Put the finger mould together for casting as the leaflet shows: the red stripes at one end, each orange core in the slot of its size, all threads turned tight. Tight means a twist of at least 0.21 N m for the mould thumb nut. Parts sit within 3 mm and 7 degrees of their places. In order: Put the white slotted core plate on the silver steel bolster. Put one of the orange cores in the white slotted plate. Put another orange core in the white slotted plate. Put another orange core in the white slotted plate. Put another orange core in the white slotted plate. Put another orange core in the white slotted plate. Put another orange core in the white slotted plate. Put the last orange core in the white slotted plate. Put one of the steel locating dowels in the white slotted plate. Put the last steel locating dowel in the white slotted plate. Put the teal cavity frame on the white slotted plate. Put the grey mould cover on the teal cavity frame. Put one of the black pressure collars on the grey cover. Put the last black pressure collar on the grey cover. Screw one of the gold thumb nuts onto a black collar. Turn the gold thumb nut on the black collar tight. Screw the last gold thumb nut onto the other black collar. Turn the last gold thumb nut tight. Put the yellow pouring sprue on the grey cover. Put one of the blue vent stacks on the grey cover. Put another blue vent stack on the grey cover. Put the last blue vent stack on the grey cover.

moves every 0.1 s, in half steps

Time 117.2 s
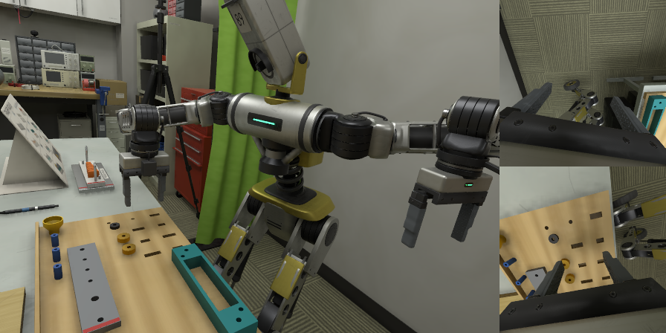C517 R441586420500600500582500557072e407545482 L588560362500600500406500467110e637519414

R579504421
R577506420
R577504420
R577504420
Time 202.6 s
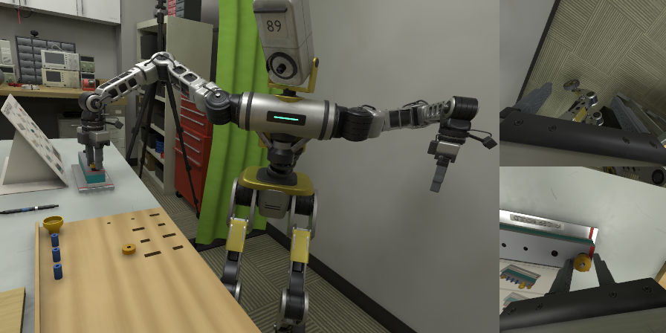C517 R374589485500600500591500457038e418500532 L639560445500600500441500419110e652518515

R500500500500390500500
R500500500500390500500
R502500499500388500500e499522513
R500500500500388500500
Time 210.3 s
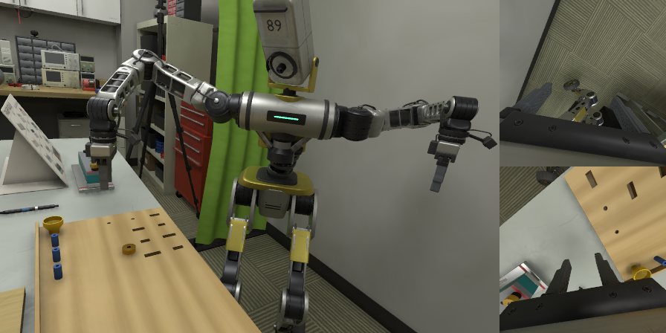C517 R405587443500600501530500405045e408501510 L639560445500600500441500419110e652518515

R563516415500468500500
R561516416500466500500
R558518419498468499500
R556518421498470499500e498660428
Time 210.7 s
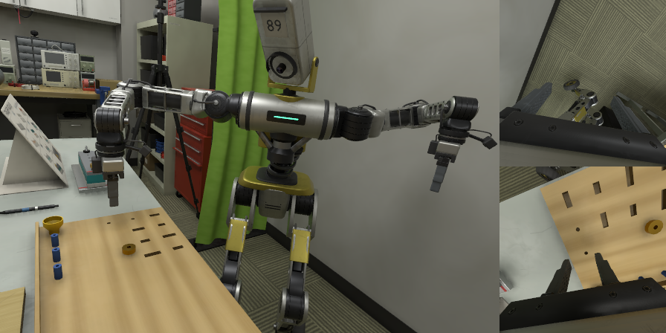C517 R417590426500600500551500414045e401526497 L639560445500600500441500419110e652518515

R560516418500470500500e516646412
R565516415500466500500
R565516415500466500500
R560518420498468501500
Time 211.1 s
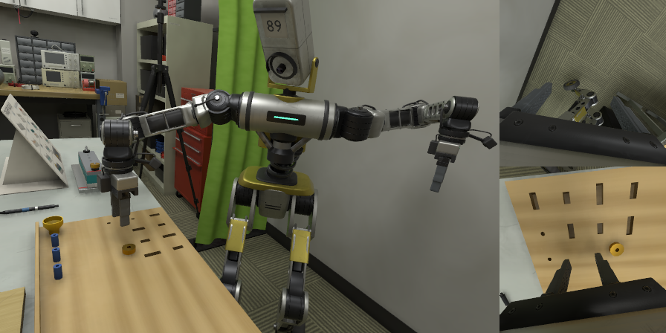C517 R430594408500600501571500429045e407551477 L639560445500600500441500419110e652518515

R556520426498472501500
R548522436500476500500
R535520455500482500500
R519516474498490501500
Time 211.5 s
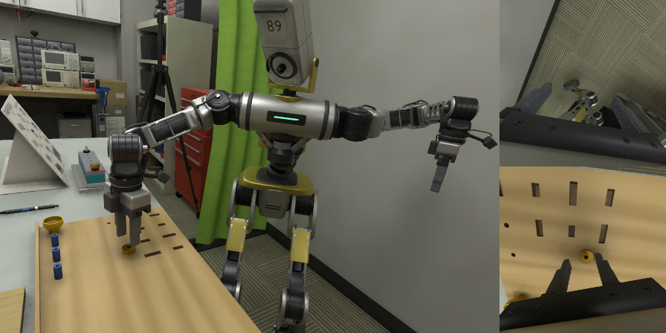C517 R439598396500600501581500441045e415558462 L639560445500600500441500419110e652518515

R507510490498496501500
hold
hold
hold
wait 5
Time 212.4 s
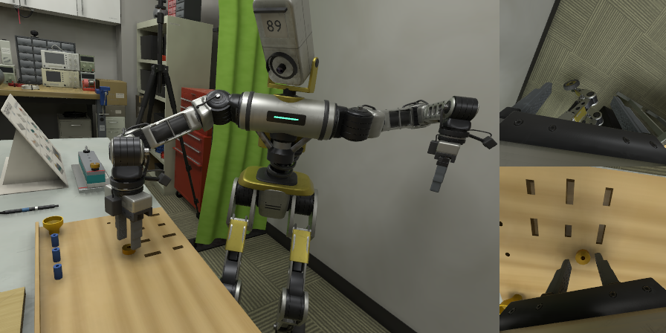C517 R439599395500600500581500442045e416559462 L639560445500600500441500419110e652518515

R498510501
R500520500
R500524500
R501520502
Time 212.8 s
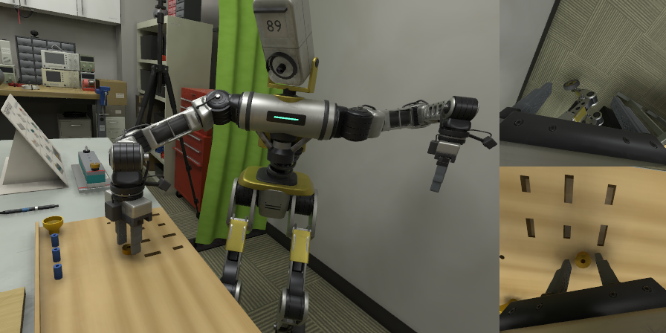C517 R439602395500600500581500442045e416560462 L639560445500600500441500419110e652518515

R501516502
R500510500
hold
hold
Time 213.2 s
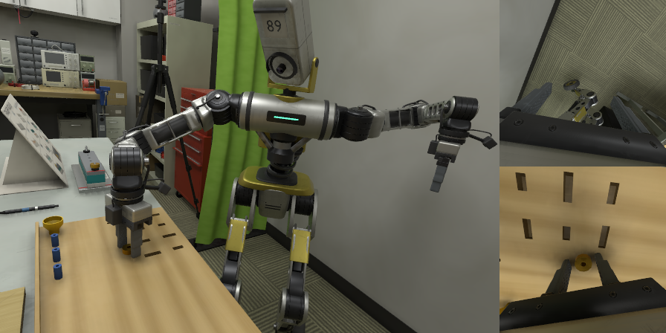C517 R439604395500600500581500442045e416560463 L639560445500600500441500419110e652518515

R500500500500500500472
hold
hold
hold
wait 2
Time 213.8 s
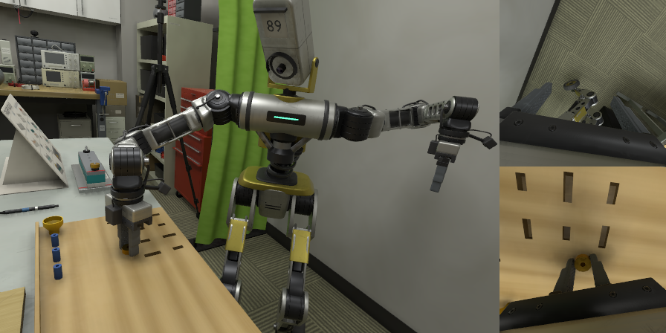C517 R439604395500600500581500442029e416560463 L639560445500600500441500419110e652518515

R493486510500496500500
R482474524500492500500
R464470548500482500500
R450472571500474500500
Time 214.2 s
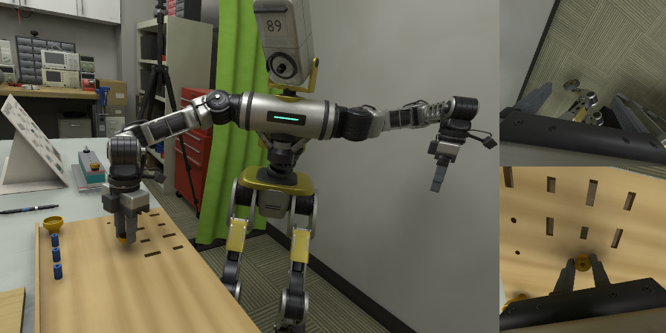C517 R434600403500600500587500450029e412557468 L639560445500600500441500419110e652518515

R437476585499468498500
R434478590499466498500
R433480592502466499500
R435478592502466499500
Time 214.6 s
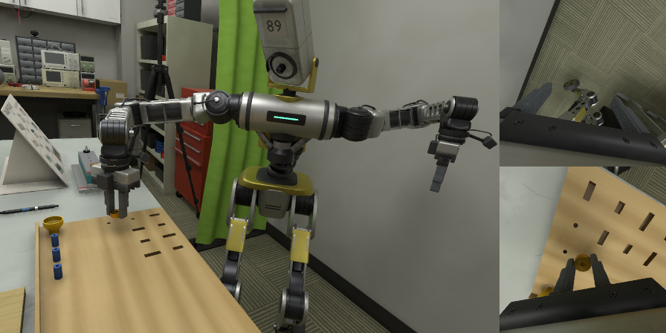C517 R420595422500600500596500473029e402540489 L639560445500600500441500419110e652518515

R434478590500466500500
R432478590500466500500
R432478590500466500500
R432478590500466500500
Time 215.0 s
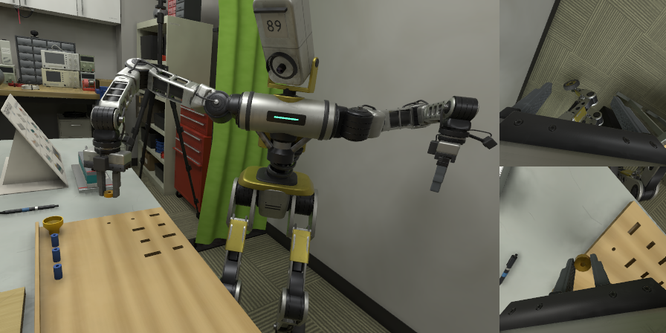C517 R406591441500600500600500498028e404508505 L639560445500600500441500419110e652518515

R431478593500466500500
R431478593501466502500
R433478592501466502500e536466558
R432480590502466499500
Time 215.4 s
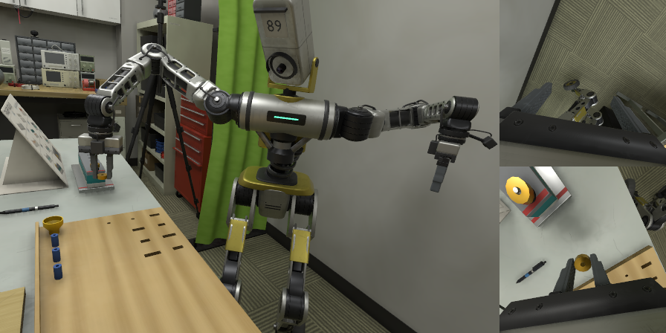C517 R392586461500600499598500522028e413495518 L639560445500600500441500419110e652518515

R433480592502464499500
R433480592502464499500
R435480592501466502500
R434480590500466500500
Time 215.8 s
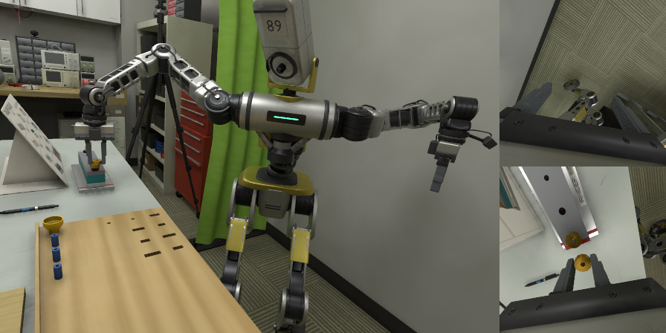C517 R378582480500600500589500546028e419493528 L639560445500600500441500419110e652518515

R432480590500464500500
R433480592502464501500
R435480592502464501500
R435480592502466499500
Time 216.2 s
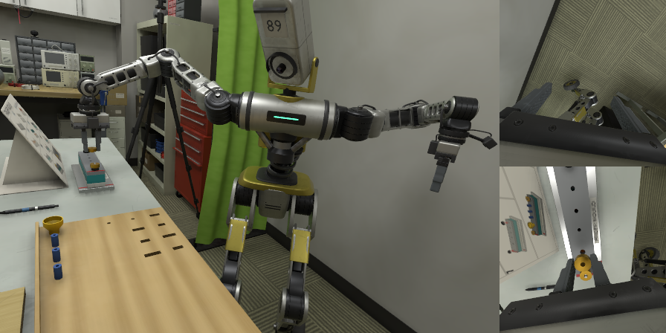C517 R364578500500600500574500567028e422497535 L639560445500600500441500419110e652518515

R433480592500466500500
R434482590501466502500
R436486587501466502500
R437494585502466501500
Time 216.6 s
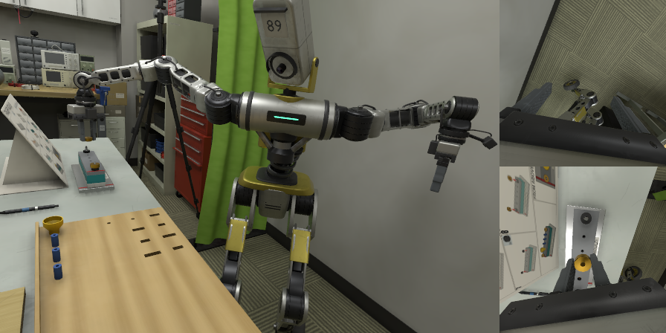C517 R350574519500600499556500583028e419503536 L639560445500600500441500419110e652518515

R442510579502470499500
R451528566502474499500
R468538540501482502500
R485538519
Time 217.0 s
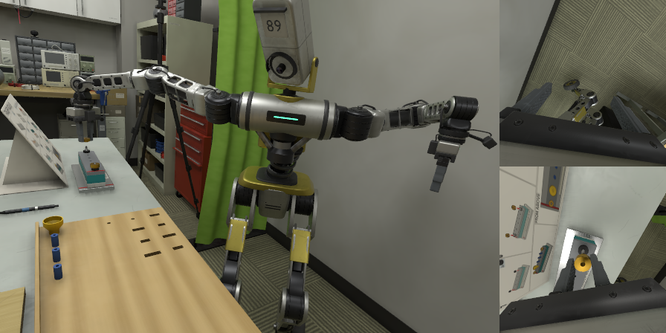C517 R342580531500600499542500591029e413513532 L639560445500600500441500419110e652518515

R493522506
hold
hold
hold
R500500500500498500500
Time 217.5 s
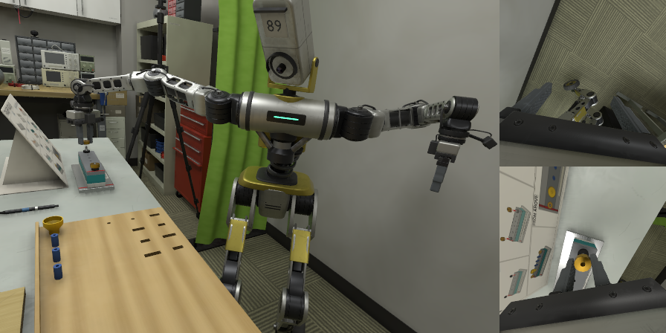C517 R341582531500600500542500591029e412515531 L639560445500600500441500419110e652518515

hold
hold
hold
R500502500
R500506500
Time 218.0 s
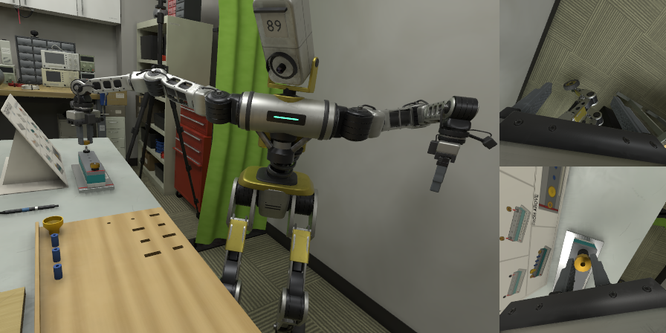C517 R341583532500600500541500591029e412515531 L639560445500600500441500419110e652518515

R500510500
R500510500
R500510500
R500510500
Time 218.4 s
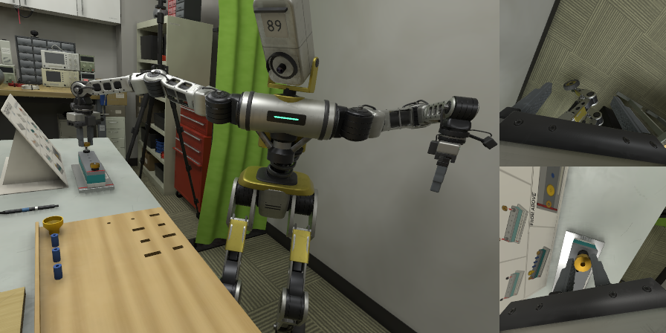C517 R341585531500600500541500591029e412516531 L639560445500600500441500419110e652518515

R500512500
R500510500
R500510500
R500510500
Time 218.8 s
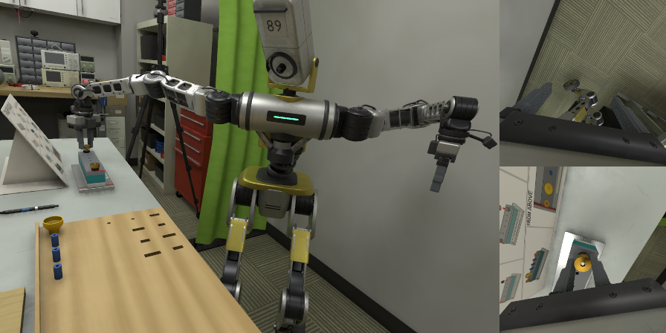C517 R341587531500600500541500591029e412517531 L639560445500600500441500419110e652518515

R500506500
hold
hold
R500504500502546499500
R500504500500592500500
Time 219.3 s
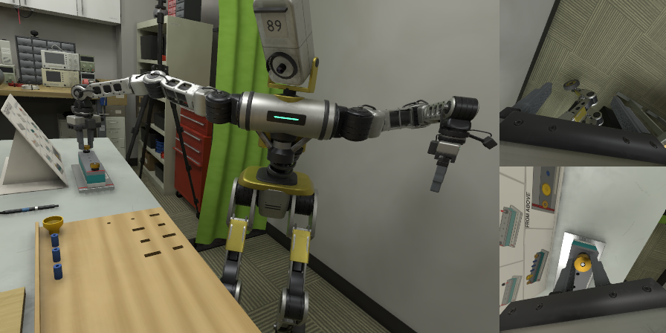C517 R341587531500600500552500586028e412517531 L639560445500600500441500419110e652518515

R500504500500610500500
R500504500500612500500e498500499
R500504500500612500500
R500504500500612500500
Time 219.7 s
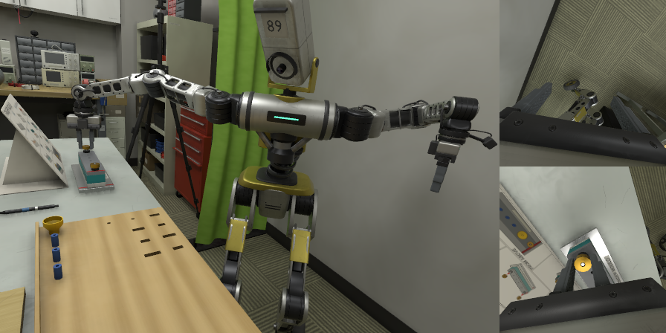C517 R342587532500600500598500522028e412516530 L639560445500600500441500419110e652518515

R500504500500612500500
R500504500500612500500
R500504500500612500500
R500504500500612500500
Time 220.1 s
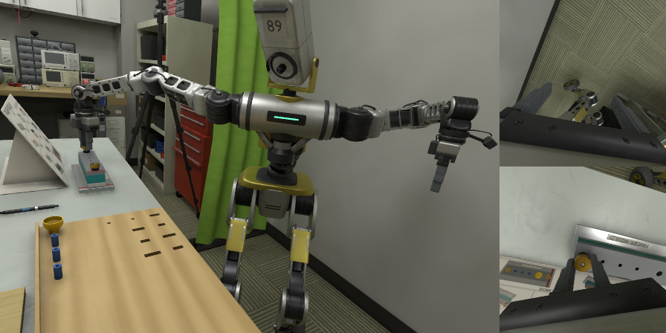C517 R342587531500600500583500444028e411514529 L639560445500600500441500419110e652518515

R500504500500612500500
R498504499500612500500
R498504499500612500500
R498504499500614500500
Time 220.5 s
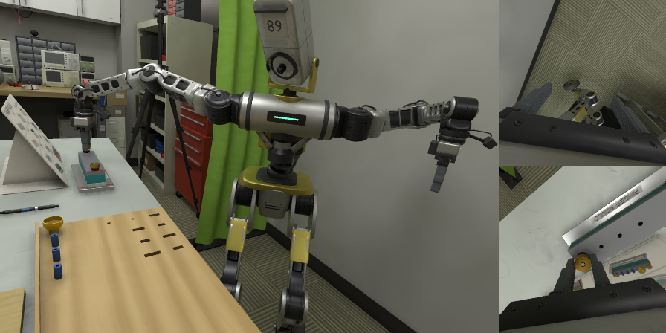C517 R342587531500600500516500401028e411512526 L639560445500600500441500419110e652518515

R498504501500614500500
R498504501500612500500
R498504501500612500500
R499504498500612500500
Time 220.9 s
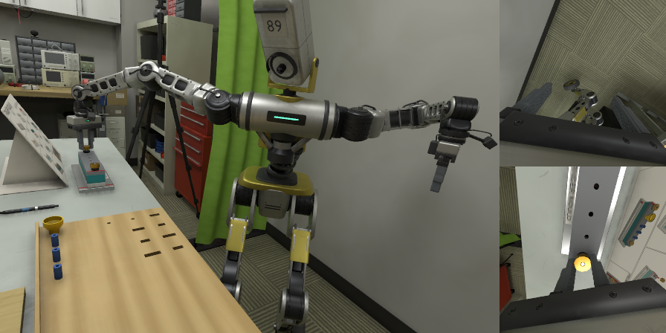C517 R342587531500600500439500421027e410510523 L639560445500600500441500419110e652518515

R499504498500612500500e495496491
R499504498500612500500
R498504499500612500500
R498504499500612500500
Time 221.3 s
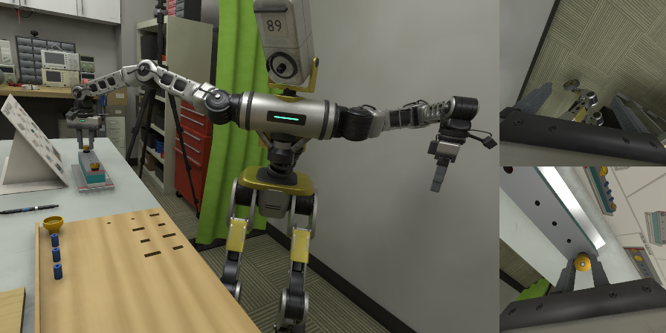C517 R342587531500600500401500490027e409508521 L639560445500600500441500419110e652518515

R498504499500612500500
R498504499500612500500
R498504499500612500500
R498504499500606500500
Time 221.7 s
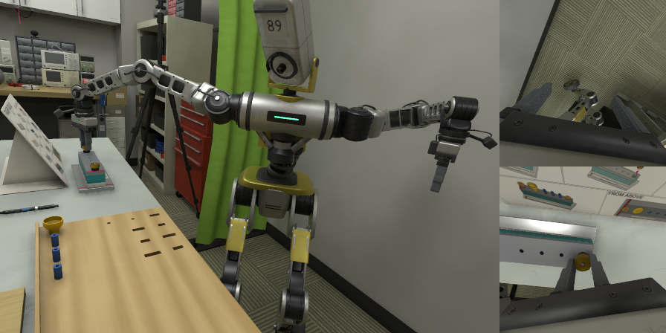C517 R342587531500600500424500565027e408508517 L639560445500600500441500419110e652518515

R498504499500568500500
hold
hold
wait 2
R500500500
